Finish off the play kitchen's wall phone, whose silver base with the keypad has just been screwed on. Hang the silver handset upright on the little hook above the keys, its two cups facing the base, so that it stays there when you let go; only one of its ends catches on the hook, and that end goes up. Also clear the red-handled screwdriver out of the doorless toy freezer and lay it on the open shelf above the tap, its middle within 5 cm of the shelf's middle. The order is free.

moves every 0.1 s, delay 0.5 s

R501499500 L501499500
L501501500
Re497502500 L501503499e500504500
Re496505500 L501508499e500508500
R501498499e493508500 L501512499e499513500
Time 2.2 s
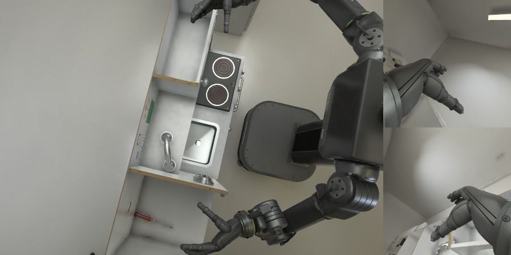C584 R510678339463508408407503538081t513490603i518589604m503590605r489590602l476588586e608714393 L500663206408496540536533587080t513510603i518411604m503411605r489410602l476412586e572741184

R501498499e491510500 L501516500e499516500
Re490512500 L501519500e499520500
Re489514500 L501521500e499522500
Re488514500 L501523500e499524500
Re488515499 L501524500e499525500
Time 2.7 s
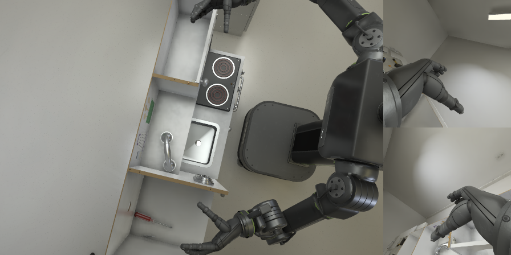C584 R510678339463508408407503538081t513490603i518589604m503590605r489590602l476588586e608715393 L500665205408496540536533587080t513510603i518411604m503411605r489410602l476412586e573742184

Re488514499 L501524499e499525500
Re489513499 L502523499e499524500
Re490512499 L502521499e499522500
R501500500e491511499 L501518500e500519500
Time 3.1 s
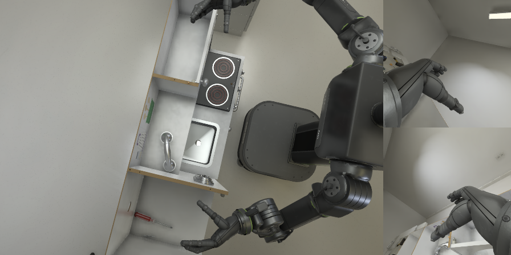C584 R510678339463508408407503538081t513490603i518589604m503590605r489590602l476588586e605719393 L499671205408496540536533587080t513510603i518411604m503411605r489410602l476412586e573748184

Re493509499 L501515500e500515500
L501511500e500511500
hold
hold
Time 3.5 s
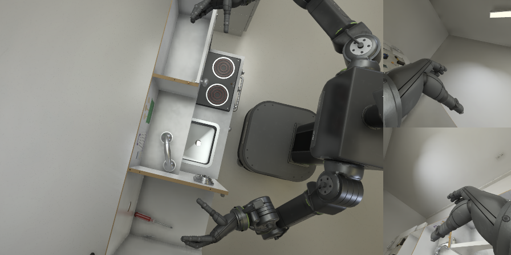C584 R510678339463508408407503538081t513490603i518589604m503590605r489590602l476588586e601723393 L499680205408496540536533587080t513510603i518411604m503411605r489410602l476412586e572757184

hold
R498502492503499501500t500501500i500499500m500499500r500499500l500499500
R494505482506498502500t500506501i500494501m500493500r500493500l500495503
R488509469510497502500t500511501i500489501m500488500r500488500l500492504
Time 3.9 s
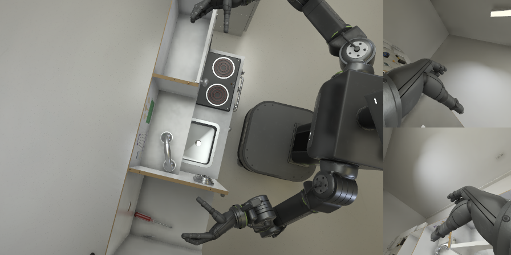C584 R510678339463508408407503538081t513490603i518589604m503590605r489590602l476588586e598726393 L500685205408496540536533587080t513510603i518411604m503411605r489410602l476412586e572763184

R483513459514496503500t500515501i500486501m500488500r500488500
R478517450517495504500t500513500i500488500m500488500r500488500l501492503
R475521443520494504500t500511500i500489500m500488500r500488500l500492502
R475523439521493504500t500502500i500501500m500498500r500494500l500492502
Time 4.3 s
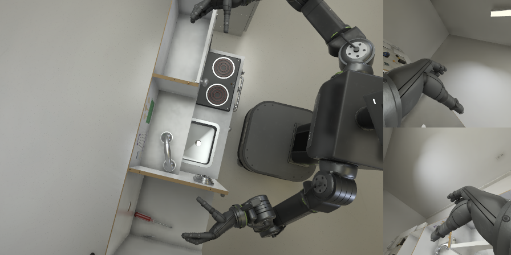C584 R510678338463508408407503538081t513490603i518589604m503589605r489590602l476587586e597727393 L500686205408496540536533587080t513510603i518411604m503411605r489410602l476412586e572763184

R475524437522493504500t500511500i500496500m500497500r500495500l500492501
R476526437522494504500t500502500i500497500m500497500r500498500l500497500
R477528437522494504500t500503500i500496500m500495500r500497500l500496500
R478530438522495505500t500502500m500499500r500498500
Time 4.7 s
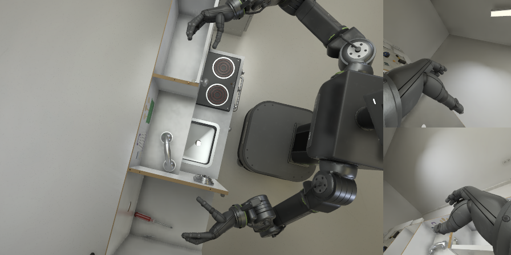C584 R504683326467521408406494533057t513505605i518573606m503575605r490575602l477579590e589726388 L500686205408496540536533587080t513510603i518411604m503411605r489410602l476412586e572763184

R479532439522495505500t501516497i500492499m500497499
R480536441523495505500t500501500i500498500m500498500
R481540443523495504500
R482545447522496504500i500502500
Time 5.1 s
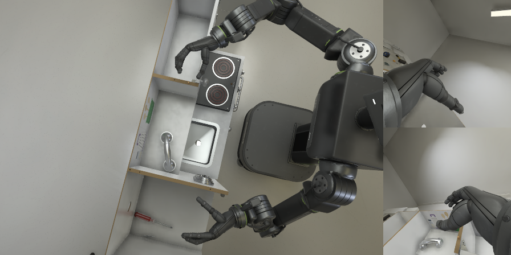C584 R495692305473542414404483522042t513514605i518568606m503569605r490567602l477569592e575724377 L499686205408496540536533587080t513510603i518411604m503411605r489410602l476412586e572763184

R483548451522496504500
R485550456521496504500e485503457
R487548461520496504500e489505460
R490544468517497504500
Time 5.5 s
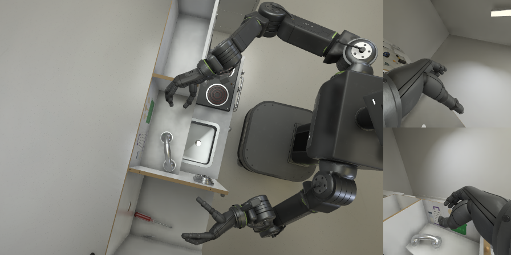C584 R488704284475562426404473510030t513522604i518563605m503565605r490566602l477567592e564721364 L499686205408496540536533587080t513510603i518411604m503411605r489410602l476412586e572763184

R493538474514497503500
R495530480511498502500
R497522485508498502500
R499513492505499502500
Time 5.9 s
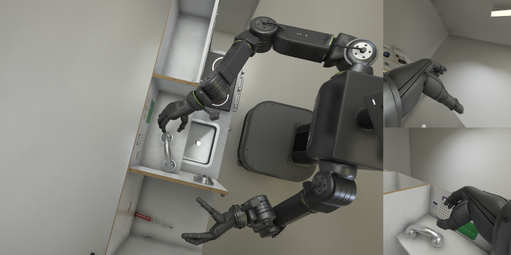C584 R481720266476578443405468497037t513515605i518564605m503565605r490565602l477567592e558720349 L499686205408496540536533587080t513510603i518411604m503411605r489410602l476412586e572763184

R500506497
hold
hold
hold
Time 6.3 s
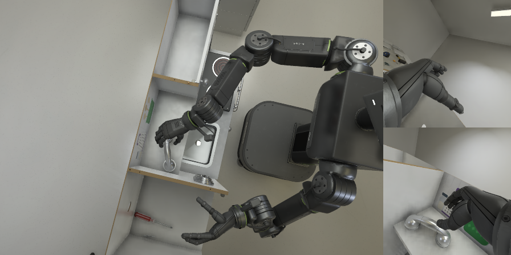C584 R478735257475587457407466487038t513515605i518564605m503565605r490565602l477567592e555721338 L499686205408496540536533587080t513510603i518411604m503411605r489410602l476412586e572763184

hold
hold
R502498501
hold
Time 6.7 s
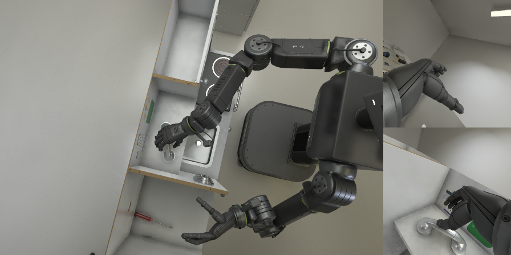C584 R477738255474588461408465484038t513515605i518564605m503565605r490565602l477567592e555722336 L500686205408496540536533587080t513510603i518411604m503411605r489410602l476412586e572763184

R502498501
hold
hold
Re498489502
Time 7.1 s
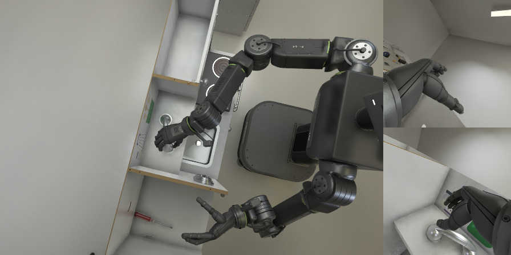C584 R477738254474588461408465484038t513515605i518564605m503565605r490565602l477567592e555722336 L499686205408496540536533587080t513510603i518411604m503411605r489410602l476412586e572763184

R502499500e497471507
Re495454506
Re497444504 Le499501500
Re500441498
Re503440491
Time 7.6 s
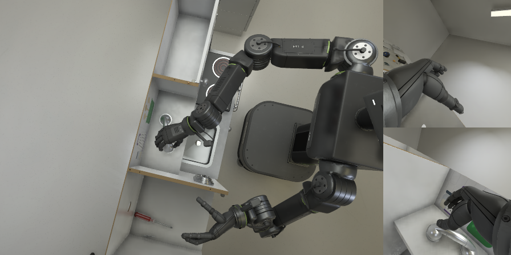C584 R478738255474588461408465484038t513515605i518564605m503565605r490565602l477567592e555722336 L499686205408496540536533587080t513510603i518411604m503411605r489410602l476412586e572763184

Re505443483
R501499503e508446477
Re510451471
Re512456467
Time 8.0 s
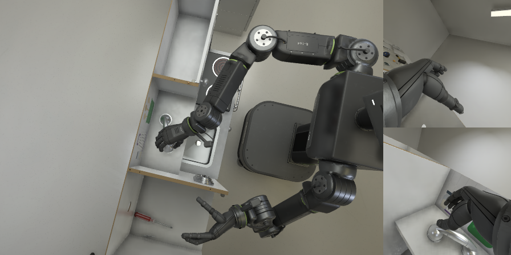C584 R478738254473588461408465484038t513515605i518564605m503565605r490565602l477567592e554709338 L499686205408496540536533587080t513510603i518411604m503411605r489410602l476412586e572763184

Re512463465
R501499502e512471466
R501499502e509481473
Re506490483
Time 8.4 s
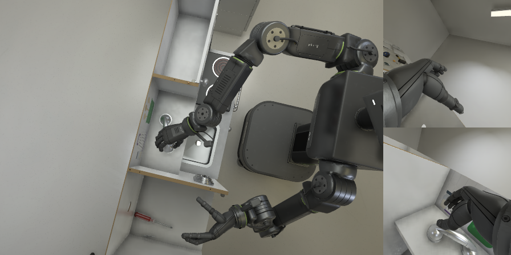C584 R478738254473588460408465484038t513515605i518564605m503565605r490565602l477567592e555689334 L500686205408496540536533587080t513510603i518411604m503411605r489410602l476412586e572763184

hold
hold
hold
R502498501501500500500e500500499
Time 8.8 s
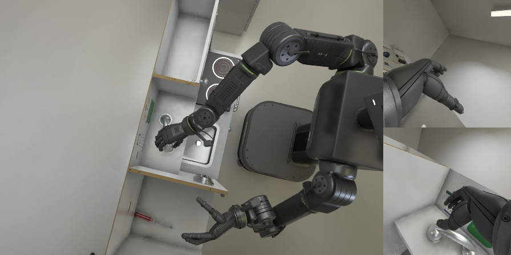C584 R478738254473588460408465484038t513515605i518564605m503565605r490565602l477567592e560676323 L500686205408496540536533587080t513510603i518411604m503411605r489410602l476412586e572763184

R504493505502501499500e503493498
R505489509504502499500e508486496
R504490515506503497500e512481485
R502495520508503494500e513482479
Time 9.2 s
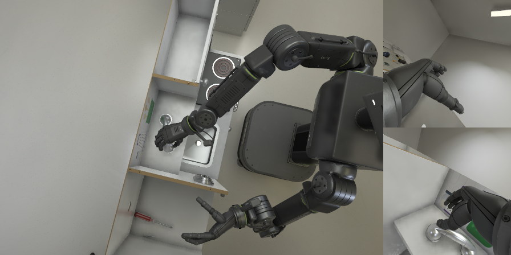C584 R478738255474588461408465484038t513515605i518564605m503565605r490565602l477567592e561673319 L499686205408496540536533587080t513510603i518411604m503411605r489410602l476412586e572763184

R499497523509503493500e510487483
R496504524510502493500
R492516527510501491500
R491528524508500491500e477539537
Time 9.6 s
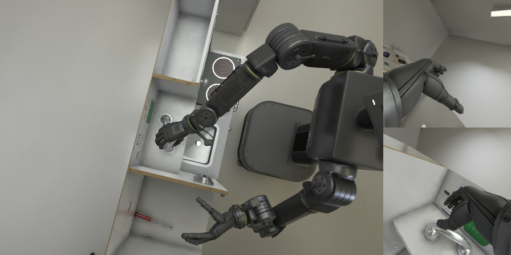C584 R478736257474589464407467485038t513515605i518564605m503565605r490565602l477567592e562671319 L499686205408496540536533587080t513510603i518411604m503411605r489410602l476412586e572763184

R493534516e479541528
R496532506e485535515
R499526500501500500500e489528508
R501517498e493519504
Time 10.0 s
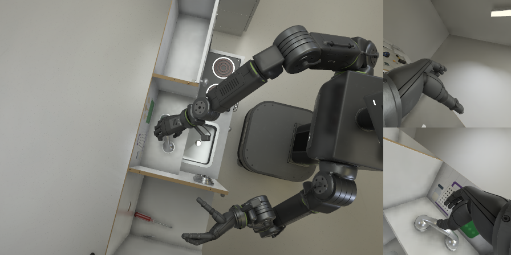C584 R477736264480595475404475485038t513515605i518564605m503565605r490565602l477567592e565666315 L500686205408496540536533587080t513510603i518411604m503411605r489410602l476412586e572763184

R501509500
hold
hold
hold
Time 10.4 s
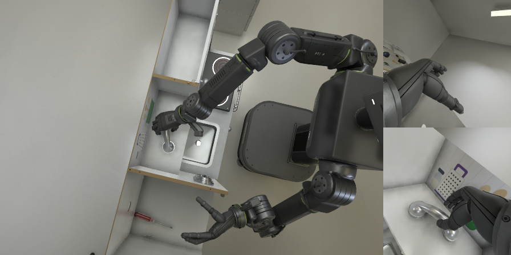C584 R475747269487597480403483483038t513515605i518564605m503565605r490565602l477567592e559678325 L499686205408496540536533587080t513510603i518411604m503411605r489410602l476412586e572763184

Rt500504500i500497500m500496500r500496500l500498500
Rt500506500i500495500m500495500r500495500l500496500
Ri500495500m500495500r500495500l500496500
Rt500505500i500495500m500495500r500494500l500496500
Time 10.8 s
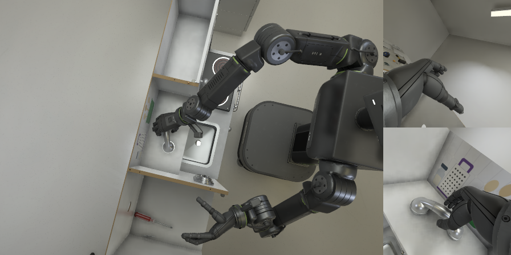C584 R474751269486597480403483483038t513515605i518564605m503565605r490565602l477567592e557683326 L500686205408496540536533587080t513510603i518411604m503411605r489410602l476412586e572763184

Rt500505500i500495500m500495500r500495500l500496500
Rt500505500i500495500m500495500r500494500l500495500
Rt500505500i500495500m500495500r500494500l500495500
Rt500500499i500500499m500497500r500494500l500495500
Rt500508498i500497499m500498499l500494500
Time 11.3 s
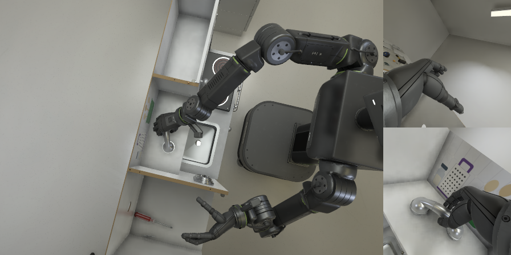C584 R475751269486597480403483483027t513520605i518560605m503560605r490560602l477563592e557683326 L499686205408496540536533587080t513510603i518411604m503411605r489410602l476412586e572763184

Rt501516495i500494498m500498498r500498499
Rt502521493i500491498m500497498r500497499
Rt501519494
Ri499490497m500495498
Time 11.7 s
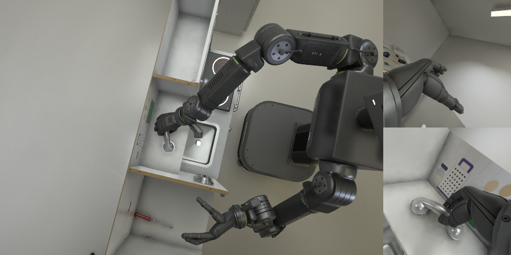C584 R475750269486597480403483483020t513522605i518556606m503555606r490553603l477557592e557683326 L500686205408496540536533587080t513510603i518411604m503411605r489410602l476412586e572763184

Ri499489497
Rt500517494
hold
hold
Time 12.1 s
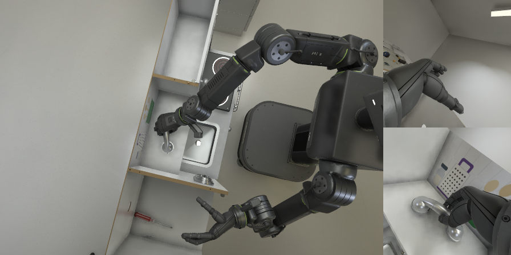C584 R474751269486597480403483483018t514525604i518556605m503555605r489552603l477552592e557683326 L499686205408496540536533587080t513510603i518411604m503411605r489410602l476412586e572763184

R501498501
R501496501e499504504
R503491500500500499500e499504507
R505485500500501498500e500503511
R515484497499504494500e500501512
R529487494498508487500e501500513
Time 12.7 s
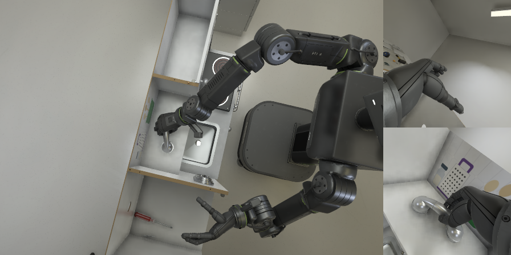C584 R475751269486597480403483483018t514525604i517556605m503555605r489552603l477552592e557683326 L500686205408496540536533587080t513510603i518411604m503411605r489410602l476412586e572763184

R544494489497512480500t499517495m501496499e500504513
R555499487497514474500e498510512
R560503486497516471500e497511508
R563504486497517470500
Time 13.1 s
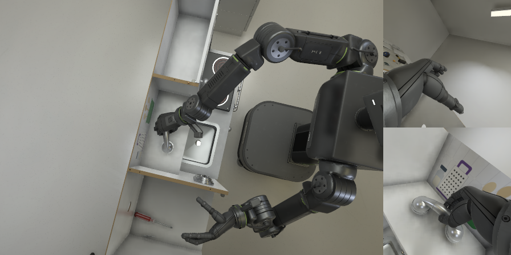C584 R475748269487597480403484484018t514525604i517556605m503555605r489552603l477552592e557683328 L499686205408496540536533587080t513510603i518411604m503411605r489410602l476412586e572763184

R563504487498517469500
R564504488498517469500
R564505489499517469500
R563505489499517469500
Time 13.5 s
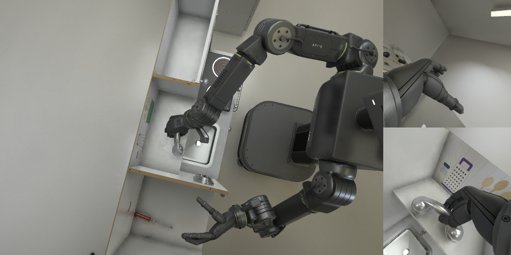C584 R488746266504598478400503496018t513524604i517556605m504555605r489552603l477552592e557684333 L500686205408496540536533587080t513510603i518411604m503411605r489410602l476412586e572763184

R562504490500517469500t499517494i500490497r501496498
R560502490501517468500
R558501491502517468500
R557500491502517468500e498506497
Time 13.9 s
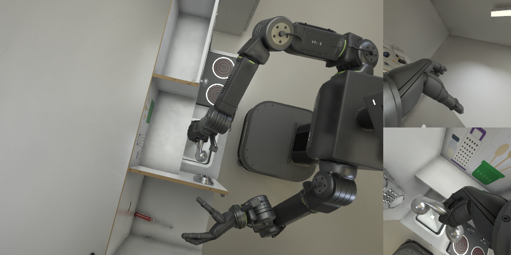C584 R510747261533590472409538515018t513524605i517555605m504555605r489552603l477552592e557685334 L500686205408496540536533587080t513510603i518411604m503411605r489410602l476412586e572763184

R555499491502516468500r500497499e498507497
R552498491502516469500e498509499
R549497491503516468500e497514500
R547496491504515468500e497514500
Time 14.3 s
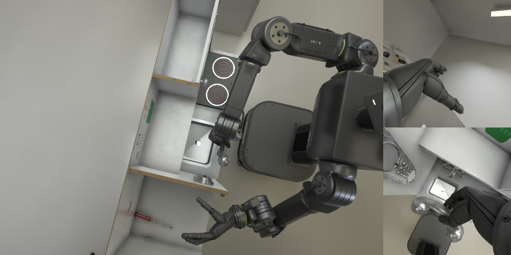C584 R532748257556574462433567532018t513524604i518555605m504555605r490552602l477552592e556687334 L499686205408496540536533587080t513510603i518411604m503411605r489410602l476412586e572763184

R545495492504515468500e497512499
R543494492504514468500e498512502
R539492492505514468500
R535491492506513467500
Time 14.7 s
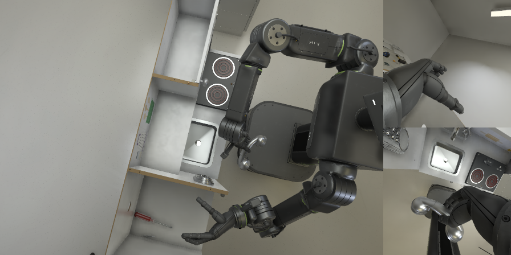C584 R551747253570552451468584543018t513524604i518555605m504555605r489552602l477552592e556689334 L500686205408496540536533587080t513510603i518411604m503411605r489410602l476412586e572763184

R532490492506512467500
R530489492506512467500
R526488493506511467500
R522487494506510467500
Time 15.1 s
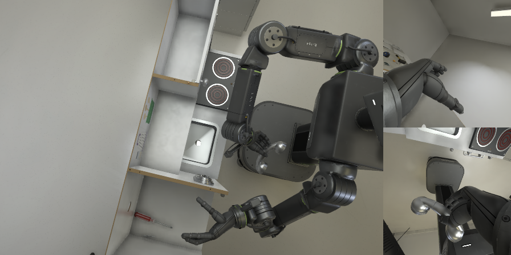C584 R566745250575527440509586550018t513524604i518555605m504555605r489552602l477552592e555693334 L499686205408496540536533587080t513510603i518411604m503411605r489410602l476412586e572763184

R518487494506508467500
R515487494506508467500
R512486495507507467500
R510486496507506466500
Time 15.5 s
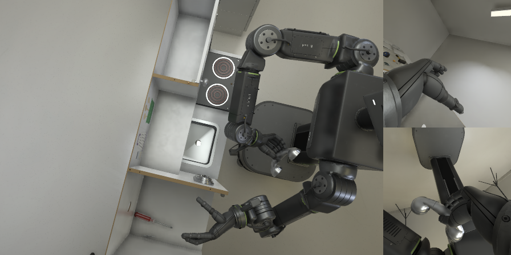C584 R578741247571503430548571551018t513524604i518555605m504555605r489552602l477552592e554701335 L499686205408496540536533587080t513510603i518411604m503411605r489410602l476412586e572763184

R506487497506505466500
R502487497506504466500
R499488498506503466500
R497488498506503466500
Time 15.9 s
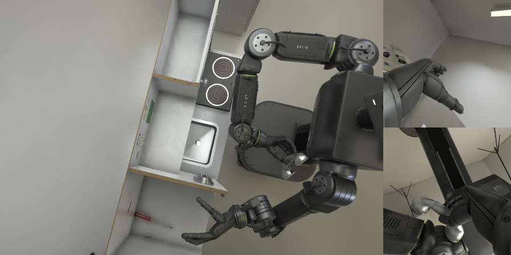C584 R584736244560483422576542549018t513524604i518555605m504555605r489552602l477552592e554711337 L499686205408496540536533587080t513510603i518411604m503411605r489410602l476412586e572763184

R494489499505502466500
R489490499505501466500e514537505
R486492500504501466500e518541506
R484493501504500466500e521543506
